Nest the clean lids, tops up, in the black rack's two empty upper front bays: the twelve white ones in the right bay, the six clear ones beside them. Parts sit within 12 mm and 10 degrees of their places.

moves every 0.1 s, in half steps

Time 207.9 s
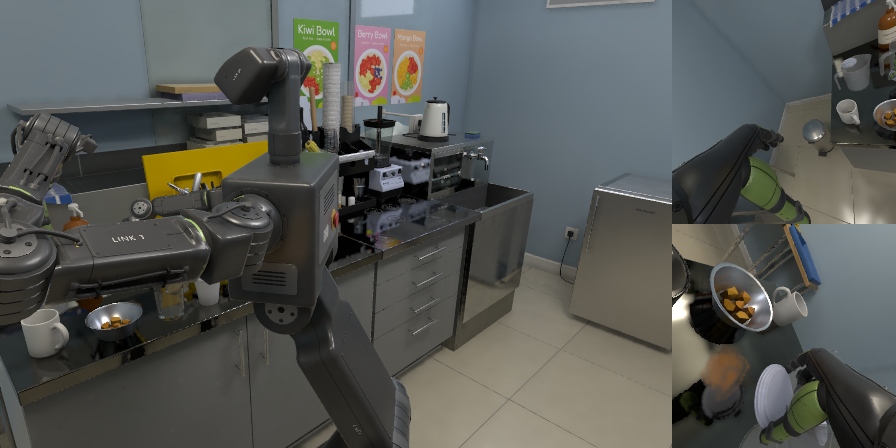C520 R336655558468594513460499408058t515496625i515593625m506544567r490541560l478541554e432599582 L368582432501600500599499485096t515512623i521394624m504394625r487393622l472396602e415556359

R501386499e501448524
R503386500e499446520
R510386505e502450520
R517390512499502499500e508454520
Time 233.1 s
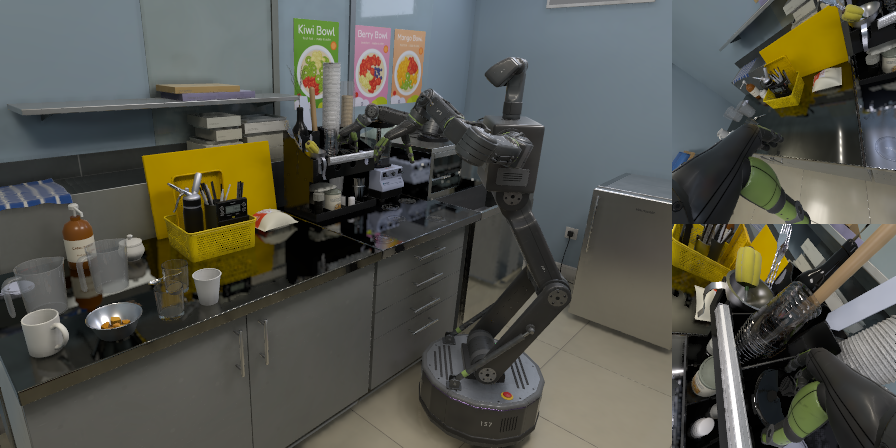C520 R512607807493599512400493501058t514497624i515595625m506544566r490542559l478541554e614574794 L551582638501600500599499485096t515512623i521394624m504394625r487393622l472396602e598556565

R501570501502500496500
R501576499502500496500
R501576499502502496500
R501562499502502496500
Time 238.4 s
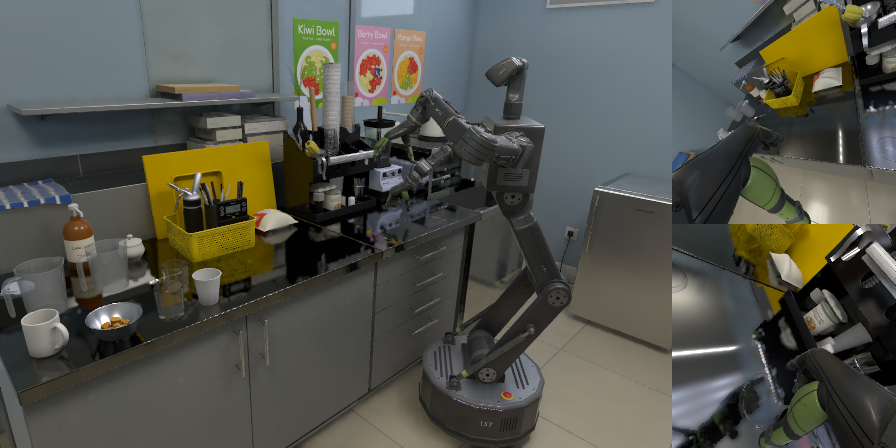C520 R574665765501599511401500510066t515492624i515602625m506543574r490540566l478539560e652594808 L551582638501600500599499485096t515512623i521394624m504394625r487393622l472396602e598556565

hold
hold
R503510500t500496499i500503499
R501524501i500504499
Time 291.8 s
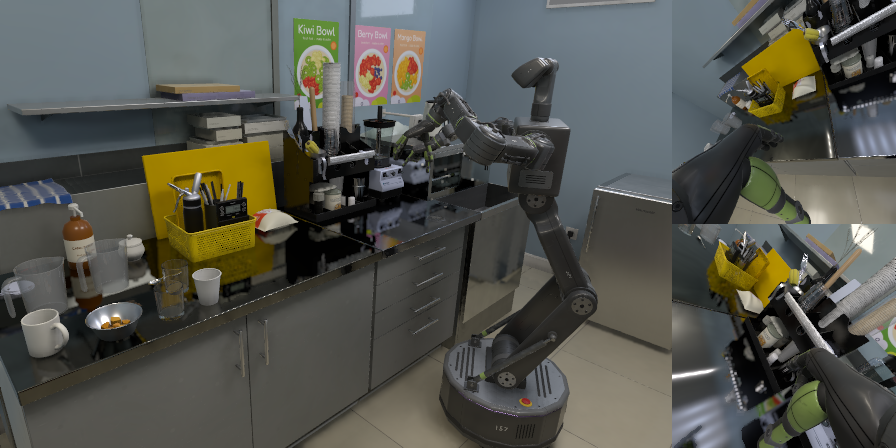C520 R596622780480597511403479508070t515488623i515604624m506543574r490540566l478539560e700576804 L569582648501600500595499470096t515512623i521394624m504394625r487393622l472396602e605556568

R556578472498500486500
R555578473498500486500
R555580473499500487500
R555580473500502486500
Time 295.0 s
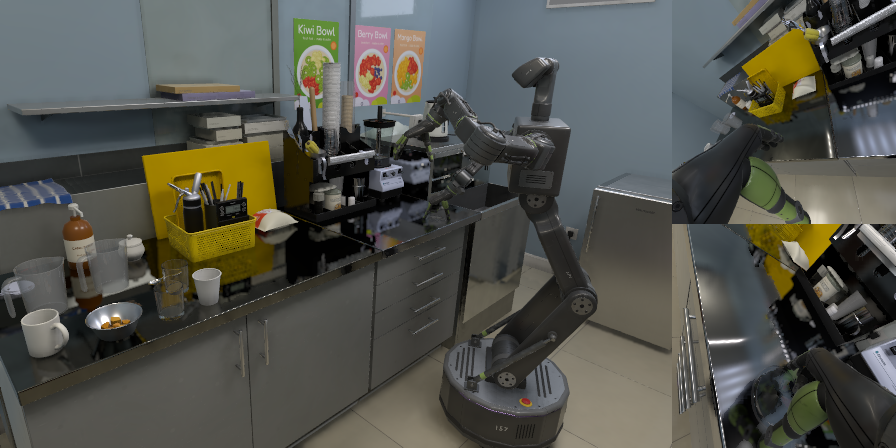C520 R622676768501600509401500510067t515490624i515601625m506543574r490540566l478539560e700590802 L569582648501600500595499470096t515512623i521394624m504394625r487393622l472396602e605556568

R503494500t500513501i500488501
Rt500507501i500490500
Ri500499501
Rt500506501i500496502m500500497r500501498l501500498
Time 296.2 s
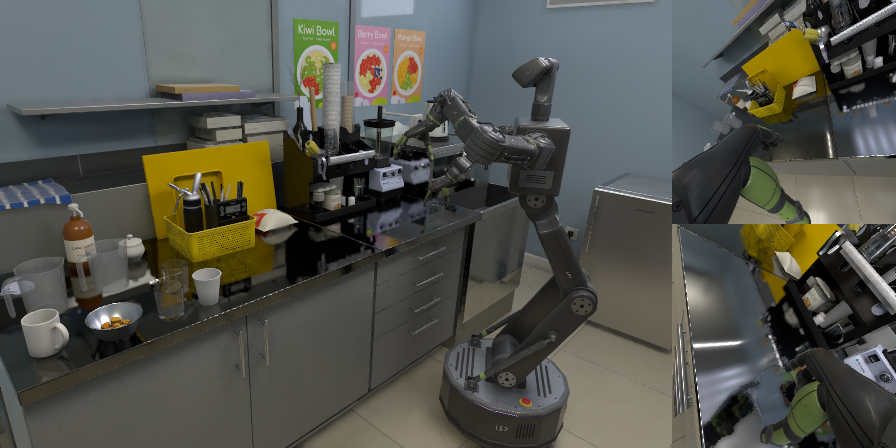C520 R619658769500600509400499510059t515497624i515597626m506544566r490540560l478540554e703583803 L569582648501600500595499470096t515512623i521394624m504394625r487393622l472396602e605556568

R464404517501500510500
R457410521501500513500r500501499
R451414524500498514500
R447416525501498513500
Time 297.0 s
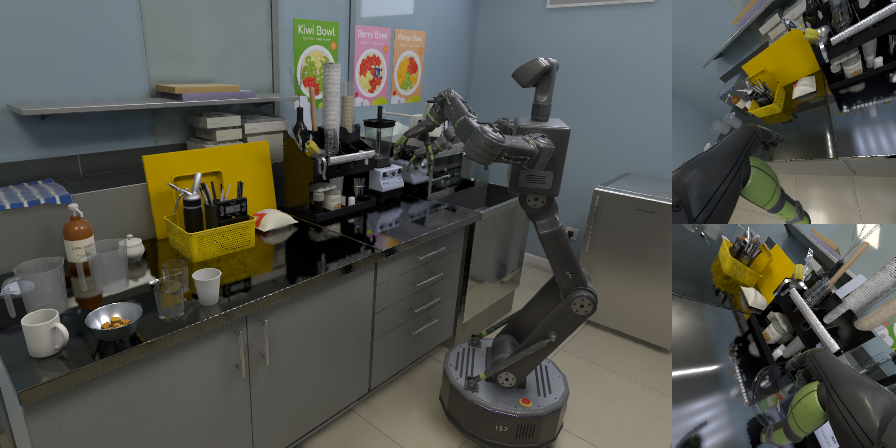C520 R596621781480597511403479509059t515497624i515597626m506544566r490541559l478540554e701576804 L569582648501600500595499470096t515512623i521394624m504394625r487393622l472396602e605556568

R447416525502498514500
R447418525502500514500
R448420527501500513500
R454424524501500513500
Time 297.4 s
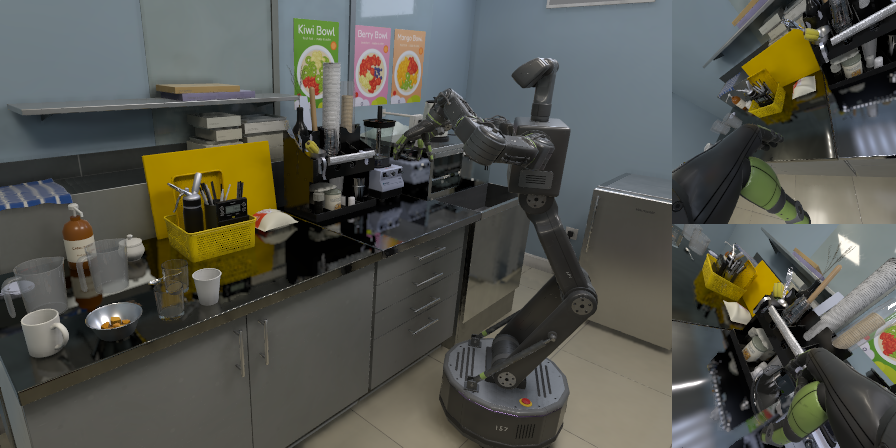C520 R584604787471595511405470508059t515497624i515597626m506544566r490541559l478540554e694574805 L569582648501600500595499470096t515512623i521394624m504394625r487393622l472396602e605556568

R467442517501500510500
R479462509501500507500
R490482504
hold
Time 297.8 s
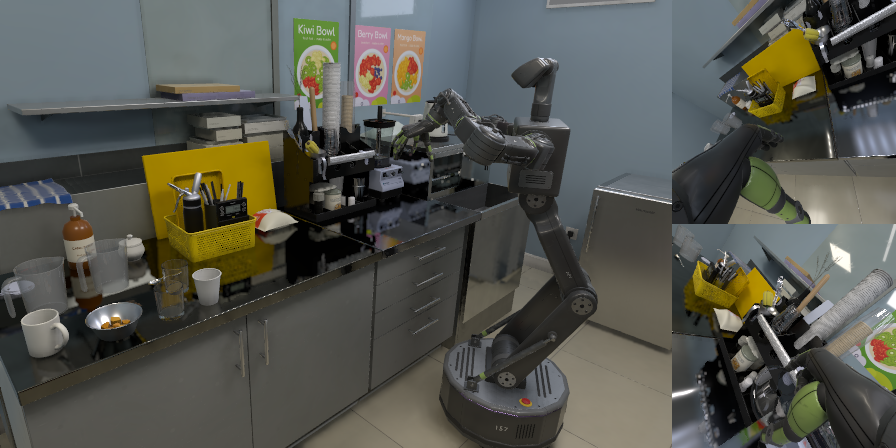C520 R579597789467594512406466507058t515497624i515597626m506544566r490541559l478540554e690574804 L569582648501600500595499470096t515512623i521394624m504394625r487393622l472396602e605556568

hold
hold
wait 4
B503500503
B513499512
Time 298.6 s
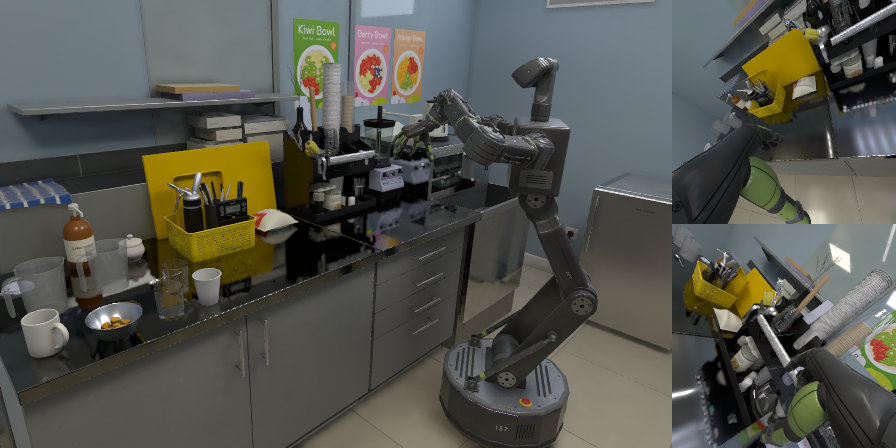C520 R579597788467594512406466507058t515497624i515597626m506544566r490541559l478540554e690574804 L569581648500600500596500471096t515512623i521394624m504394625r487393622l472396602e605556568

B526498524
B537498533
B542498537
R492504500 B540498535
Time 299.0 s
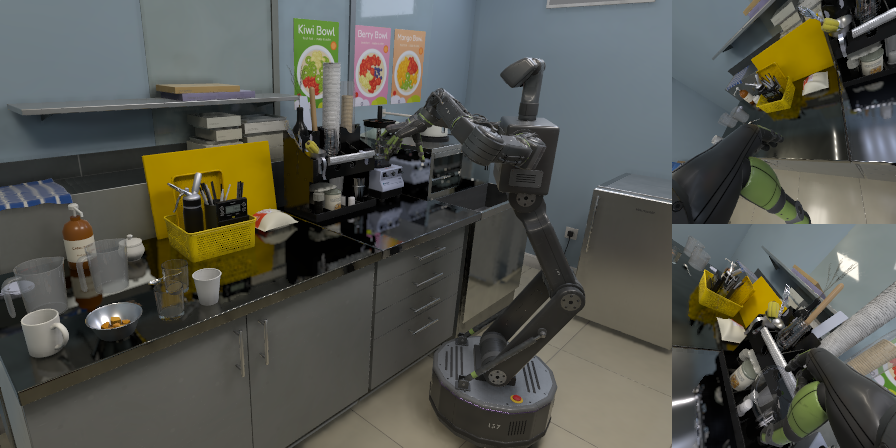C520 R555598783466594509406466499058t515497624i515597626m506544566r490541559l478540554e664574809 L558582642500600500598500479096t515512623i521394624m504394625r487393622l472396602e600556566

B533499528
Rt501507501i499494501l500501499 B520499517
hold
hold
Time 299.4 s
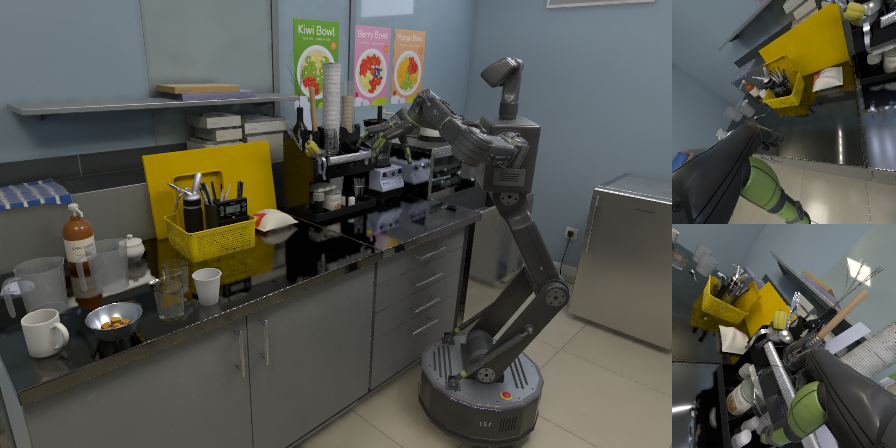C520 R539598778466594507406467493058t515497624i514597625m506544566r490541559l478541553e648573811 L550582638501600500599499485096t515512623i521394624m504394625r487393622l472396602e598556564

hold
hold
hold
hold
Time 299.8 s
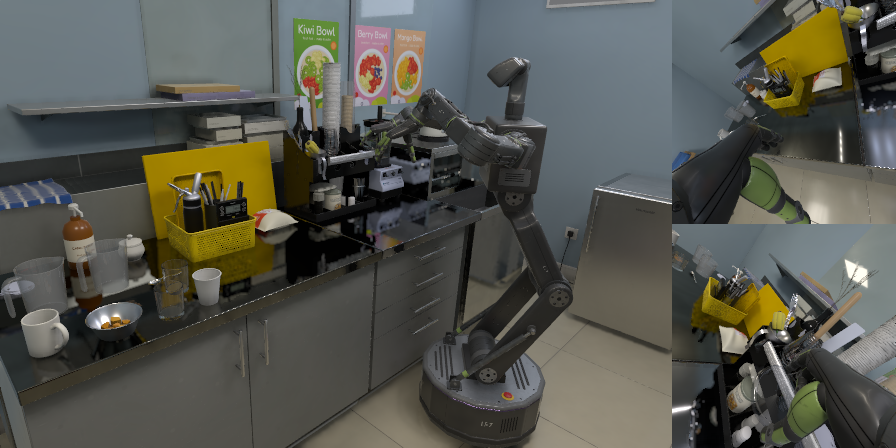C520 R541597779466594507406466493058t515497624i514597625m506544566r490541559l478541553e648574811 L552581638500600500599500485096t515512623i521394624m504394625r487393622l472396602e598556564

hold
hold
hold
hold
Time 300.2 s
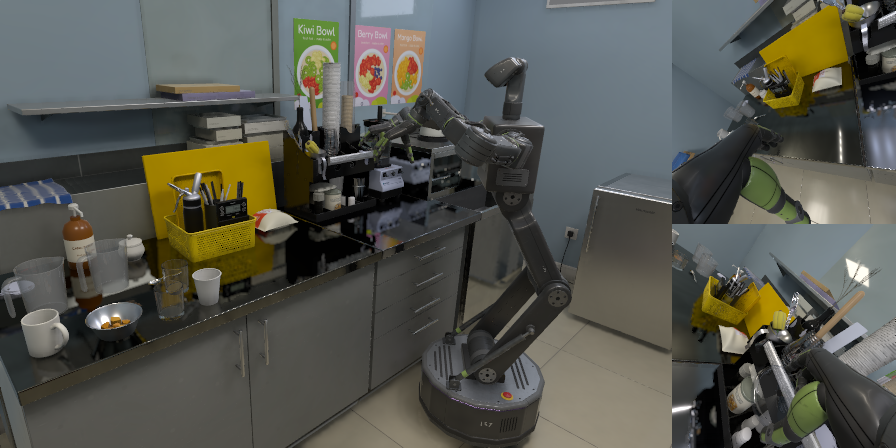C520 R541598779466594507406466493058t515497624i514597625m506544566r490541559l478541553e648574811 L551582638501600500599499485096t515512623i521394624m504394625r487393622l472396602e598556564

R490494510500500497500t499506501i501493502
R474492522500502494500
R456490541500504489500
R442490558502506484500
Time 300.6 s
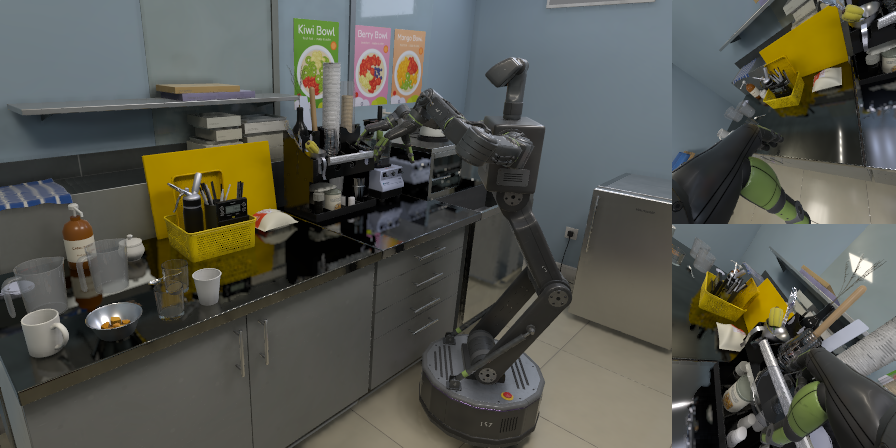C520 R536597784470595508405471495059t515496624i515597626m506544566r490541559l478541553e643573809 L551582638501600500599499485096t515512623i521394624m504394625r487393622l472396602e598556564

R432486567502506482500
R430486572503506480500
R433486569503506480500
R437486562503506483500
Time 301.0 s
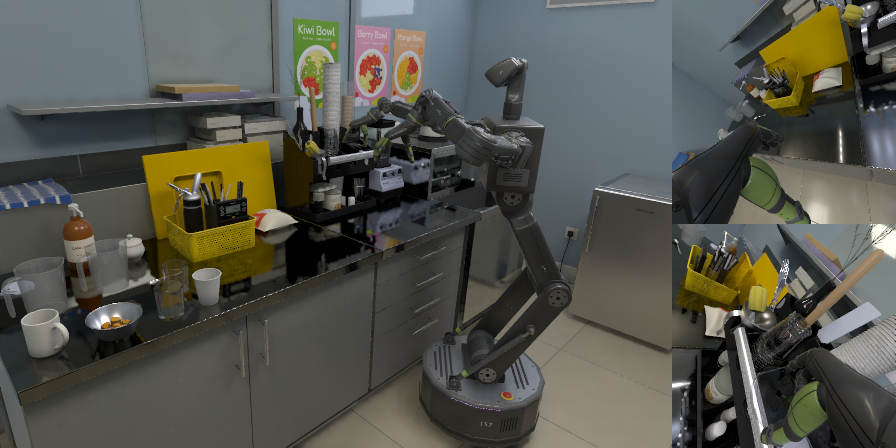C520 R521595799486598510401486499059t514496624i515597626m506544566r490541559l478541553e625571802 L551582638501600500599499485096t515512623i521394624m504394625r487393622l472396602e598556564

R453488547502504487500
R471492530502502493500
R487494515503502497500
hold
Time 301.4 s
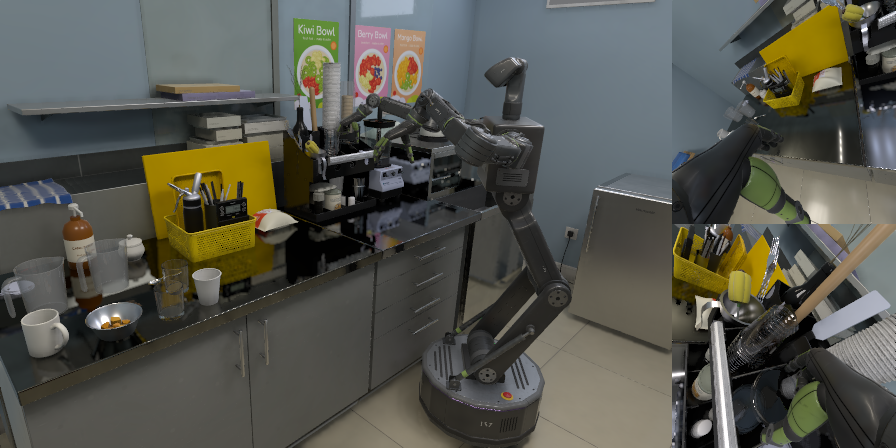C520 R513594806493599511400493500059t514496624i515597626m506544566r490541559l478541553e613567793 L551582638501600500599499485096t515512623i521394624m504394625r487393622l472396602e598556564

L503498500
hold
hold
R500502500t501507501i500494501
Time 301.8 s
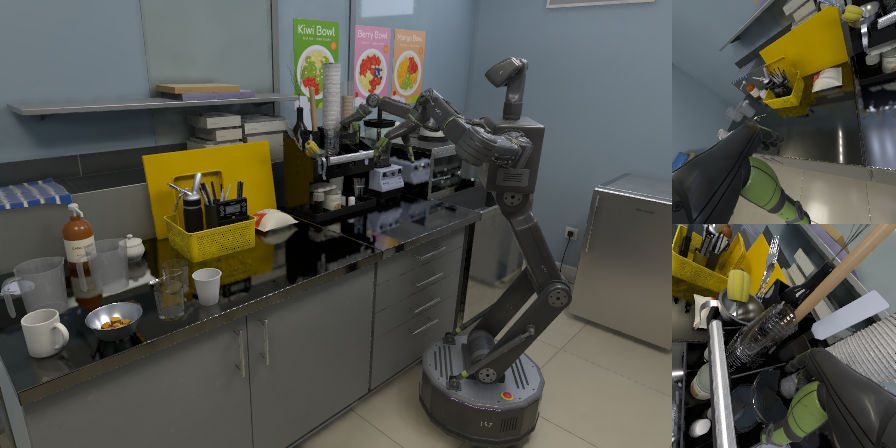C520 R513593807493599511400493501059t514496624i515597626m506544566r490541559l478541553e613567793 L551582638501600500599499485096t515512623i521394624m504394625r487393622l472396602e598556564

R501508501
R501516501
R501522499
R501528499
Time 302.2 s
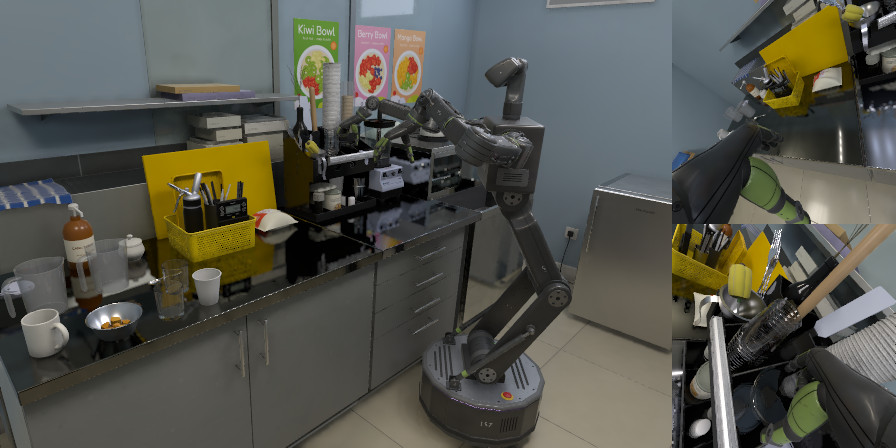C520 R513597807493599511400493501059t515496624i515597626m506544566r490541559l478541553e614568794 L551582638501600500599499485096t515512623i521394624m504394625r487393622l472396602e598556564

R501534499
R501544499e503514503
R501554501
R503558503497500500500
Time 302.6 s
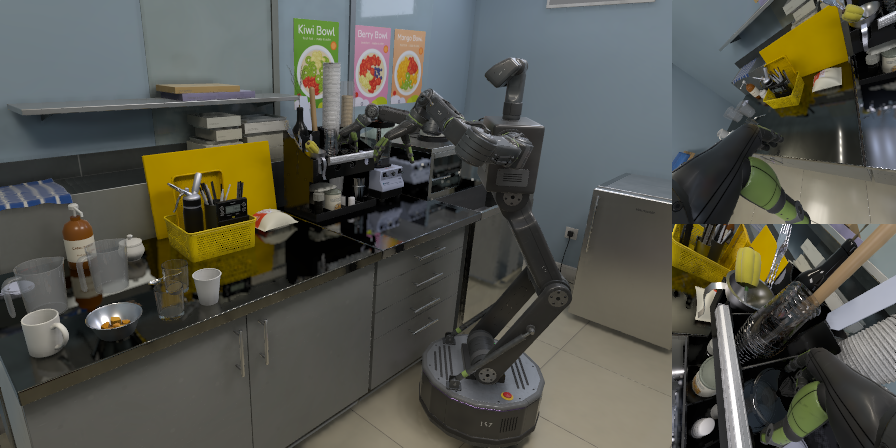C520 R512607807493599511400493501059t515496624i515597626m506544566r490541559l478541553e615572794 L551582638501600500599499485096t515512623i521394624m504394625r487393622l472396602e598556564

R501560501497500497500
R501546501
R501530499499500499500
R504512499
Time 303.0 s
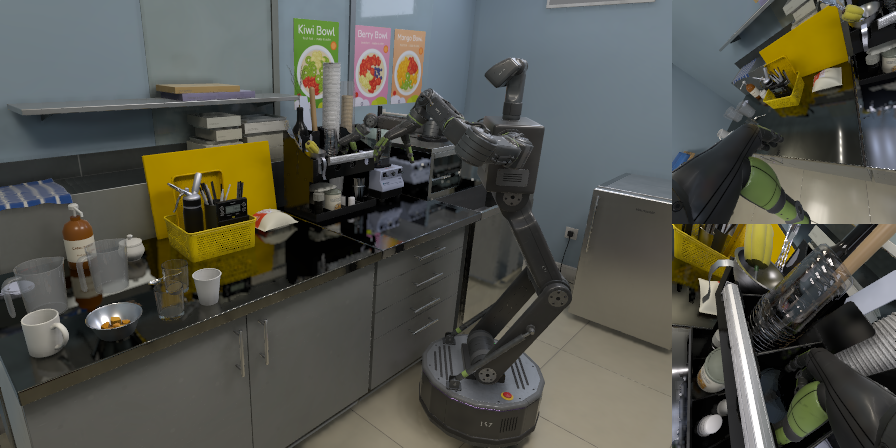C520 R512618808495599510400494501059t515496624i515597626m506544566r490541559l478541553e614577794 L551582638501600500599499485096t515512623i521394624m504394625r487393622l472396602e598556564

R503502497
hold
hold
hold
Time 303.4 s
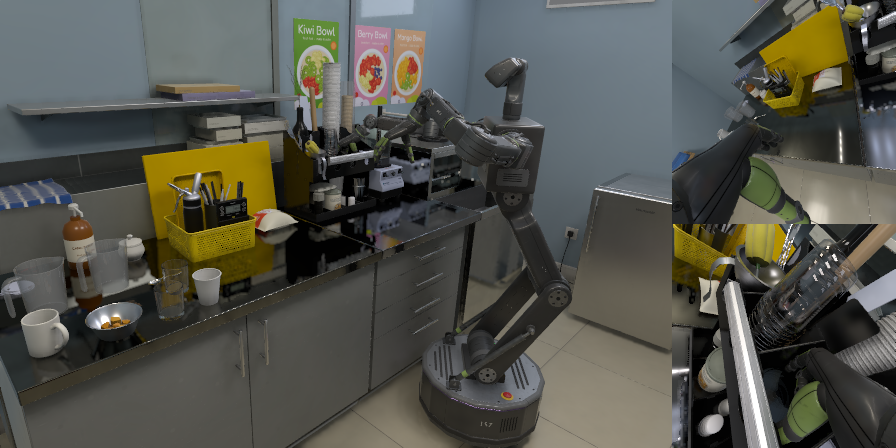C520 R512618807494599509400494501059t515496624i515597626m506544566r490541559l478541553e614577794 L551582638501600500599499485096t515512623i521394624m504394625r487393622l472396602e598556564

hold
R501496499
R501494499
hold
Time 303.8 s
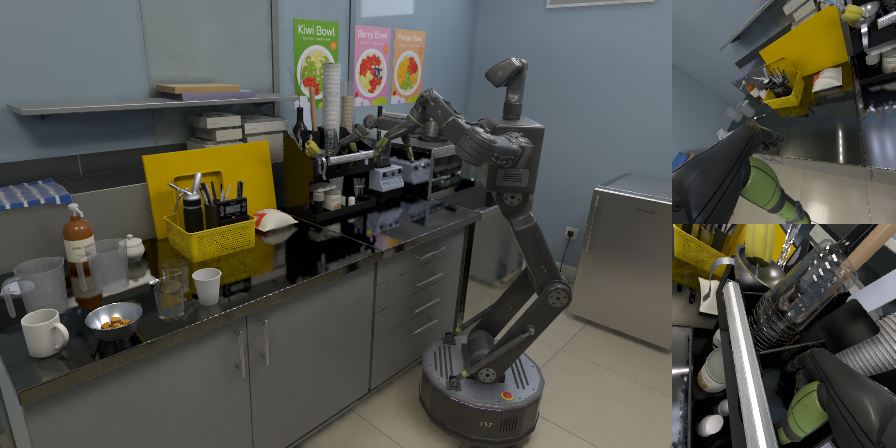C520 R512618808495599509400494501059t515496624i515597626m506544566r490541559l478541553e614577794 L551582638501600500599499485096t515512623i521394624m504394625r487393622l472396602e598556564

hold
hold
Rt500504501i500496501
Rt500501500i500499500
R503496497t500498500i500502500
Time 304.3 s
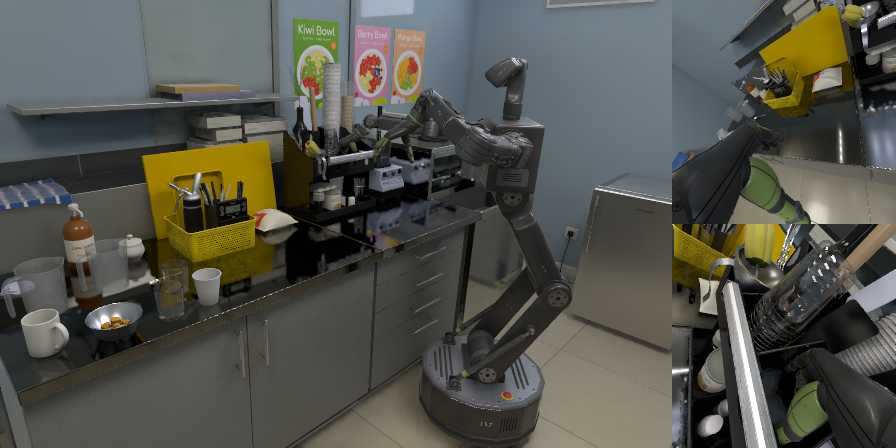C520 R512618808495599509400494501060t515496624i515597626m506544566r490541559l478541553e614577794 L551582638501600500599499485096t515512623i521394624m504394625r487393622l472396602e598556564

Rt500497500i500503499
hold
Rt500497500i500501500m500500501r500500501l500500501
Ri500501500m500500504r500499504l501498503
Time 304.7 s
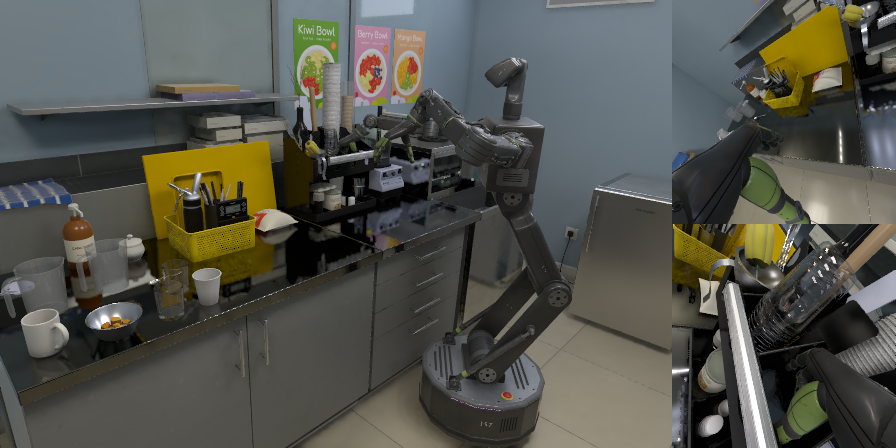C520 R512618807495599509400494501065t515492624i515601625m506544566r490541559l478541553e614577794 L551582638501600500599499485096t515512623i521394624m504394625r487393622l472396602e598556564

Rt500499500m500500506r500499505
R503496500m500500506r500499505l500500502
Ri500501500r500500502l500500502
R503492497m500500502r500500502
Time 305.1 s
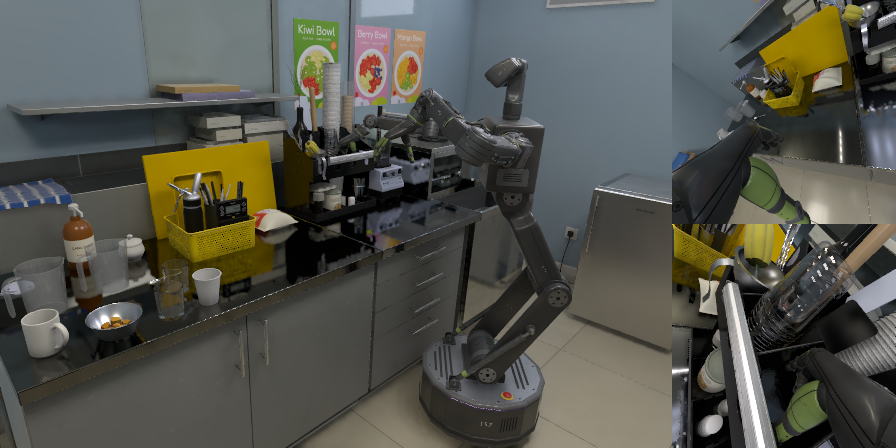C520 R512618808495599509400494501065t515491624i515600625m506543573r490540564l478540557e614577794 L551582638501600500599499485096t515512623i521394624m504394625r487393622l472396602e598556564

R503486497l501499503
R503470500l500500502
R503444500
R503422497
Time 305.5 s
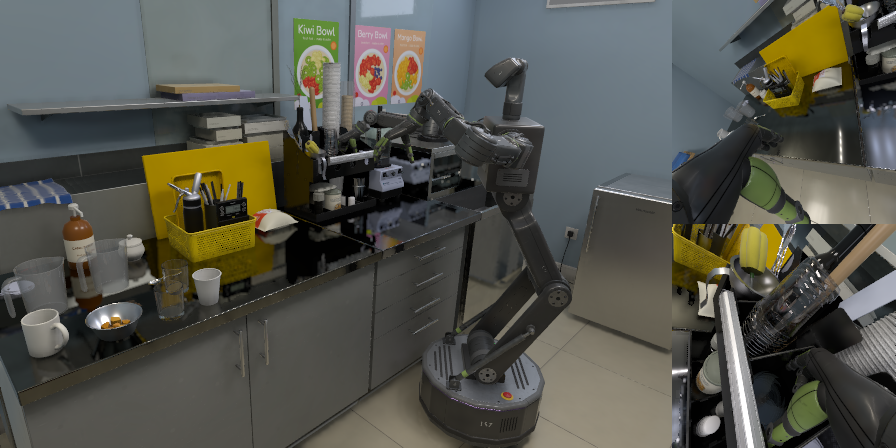C520 R512611808494599509400494501066t515491624i515601625m506543574r490540566l478539559e614574793 L551582638501600500599499485096t515512623i521394624m504394625r487393622l472396602e598556564

R504412496
R504420496
R503440497
R503466500
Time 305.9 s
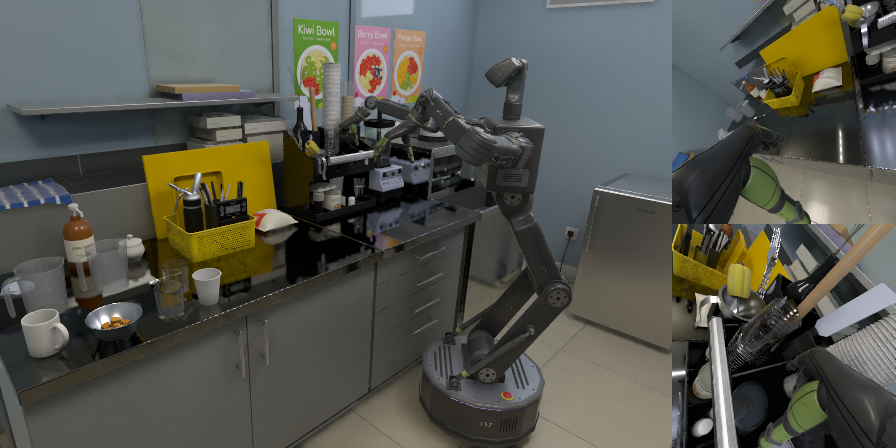C520 R512595807494599509400494501066t515491624i515601625m506543574r490540566l478539559e612567792 L551582638501600500599499485096t515512623i521394624m504394625r487393622l472396602e598556564

R503486500
hold
hold
R503498497
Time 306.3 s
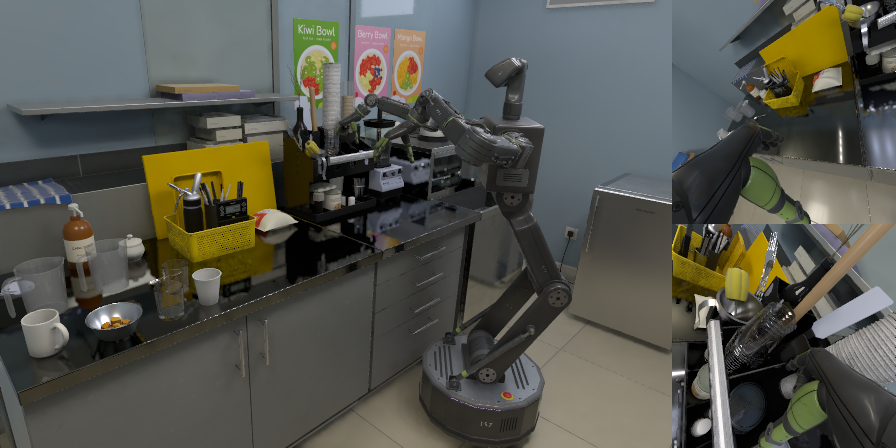C520 R512594808495599509400494501066t515491624i515601625m506543574r490540566l478539559e611566791 L551582638501600500599499485096t515512623i521394624m504394625r487393622l472396602e598556564

R507498493500500503500
R517500484500500506500
R533500471500498508500e548514540
R551502455500496514500
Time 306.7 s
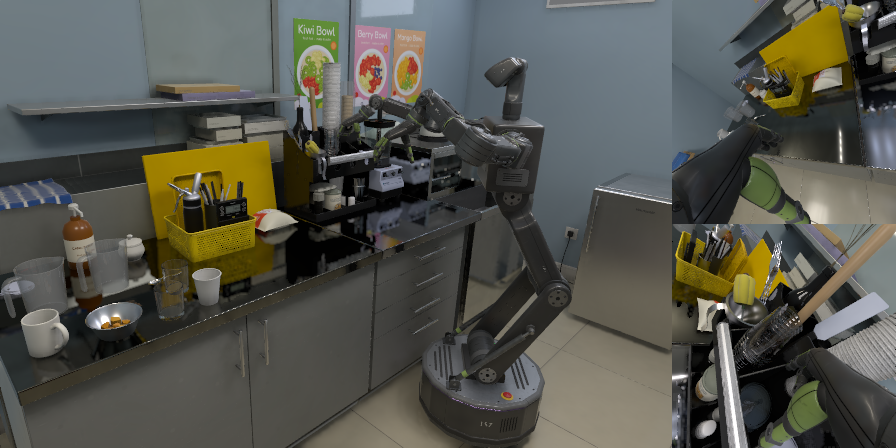C520 R516594803489599510401489500066t515491624i515601625m506543574r490540566l478539559e617568797 L551582638501600500599499485096t515512623i521394624m504394625r487393622l472396602e598556564

R563506441500496517500
R570508431498494518500
R574508424499494520500
R574508424499494520500
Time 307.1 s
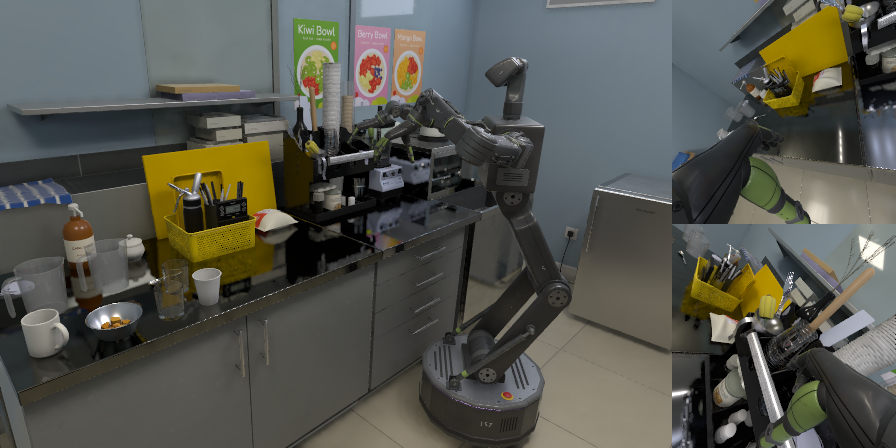C520 R531596788475596509403475496066t515491624i515601625m506543574r490540566l478539559e636573807 L551582638501600500599499485096t515512623i521394624m504394625r487393622l472396602e598556564

R568506430498494518500
R552504448497494514500
R533504468500496508500
R516502485500498503500
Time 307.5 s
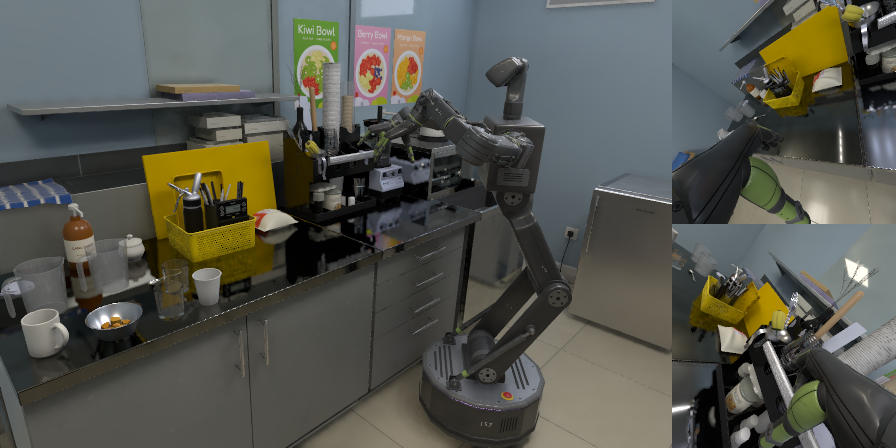C520 R541598779465594508406466493066t515491624i515601625m506543574r490540566l478539559e648574810 L551582638501600500599499485096t515512623i521394624m504394625r487393622l472396602e598556564

hold
hold
R501496499
hold
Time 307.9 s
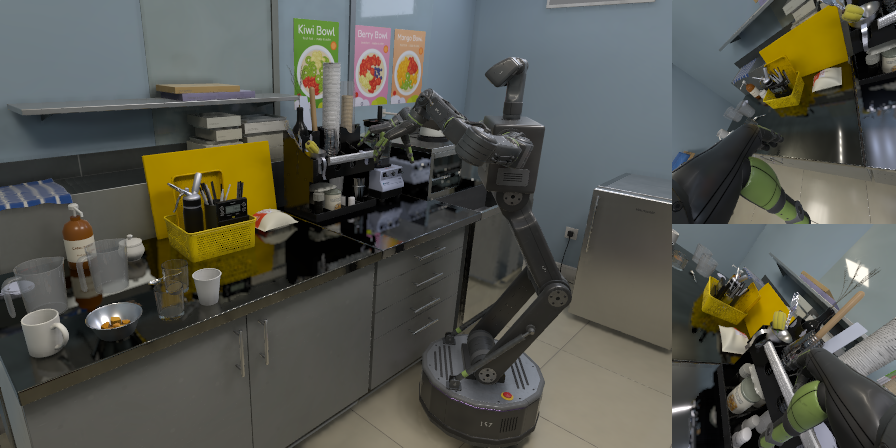C520 R540598778466594507406466494066t515491624i515601625m506543574r490540566l478539559e648574811 L551582638501600500599499485096t515512623i521394624m504394625r487393622l472396602e598556564

hold
hold
hold
hold
